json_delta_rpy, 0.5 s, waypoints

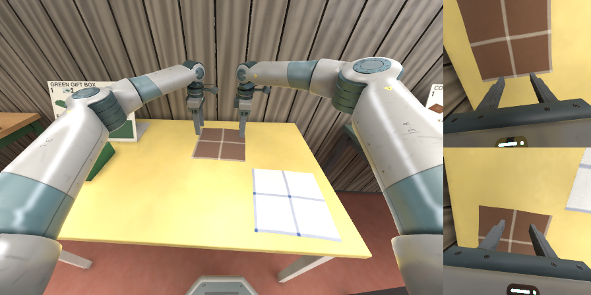R 735 -99 92, -1 0 -100, -99 10 1, 64. L 756 107 91, 0 0 -100, -99 10 0, 66. Base. Head 0 41. Camera 141 0 507, 75 0 -66, 0 -100 0

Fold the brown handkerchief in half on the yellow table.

{"right": {"position": {"x": 3.3, "y": 3.4, "z": -79.7}, "rotation": {"roll": 0.0, "pitch": -0.5, "yaw": 0.4}}, "left": {"position": {"x": 2.4, "y": 2.1, "z": -79.2}, "rotation": {"roll": 0.0, "pitch": 0.1, "yaw": 0.3}}, "base": {"forward": 0.0, "left": 0.1, "turn_left": 0.0}, "head": {"pan": -0.2, "tilt": 0.0}}
